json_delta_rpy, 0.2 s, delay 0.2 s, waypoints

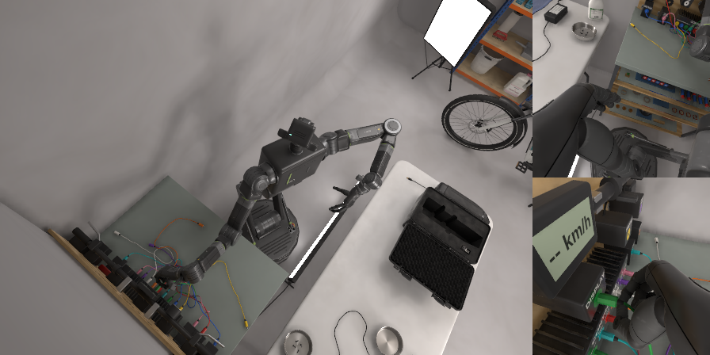R 168 -801 156, 19 -52 -83, -94 -34 0, 0, tips 16 42 107, 19 51 108, 6 44 71, -10 40 63, -21 39 57. L 234 136 258, -63 -41 -66, -71 65 26, 96, tips 15 12 123, 21 -106 124, 4 -106 125, -13 -107 122, -28 -104 102. Base. Camera 539 -696 1720, -35 35 -87, 53 84 13

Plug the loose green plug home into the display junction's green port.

{"right": {"position": {"x": 7.0, "y": -11.5, "z": 8.0}, "rotation": {"roll": -0.3, "pitch": 0.0, "yaw": 0.3}, "thumb": {"thumb_x": 3.1, "thumb_y": 11.8, "thumb_z": -7.6}, "index": {"index_x": 3.2, "index_y": -11.9, "index_z": -7.3}, "middle": {"middle_x": 0.1, "middle_y": 0.2, "middle_z": -6.7}, "ring": {"ring_x": 0.1, "ring_y": 0.5, "ring_z": -5.1}, "little": {"little_x": 0.5, "little_y": 1.0, "little_z": -4.1}}, "left": {"position": {"x": -0.4, "y": -1.0, "z": 0.0}, "rotation": {"roll": 0.0, "pitch": 0.1, "yaw": 0.0}}, "base": {"forward": 0.2, "left": -0.4, "turn_left": 0.0}}
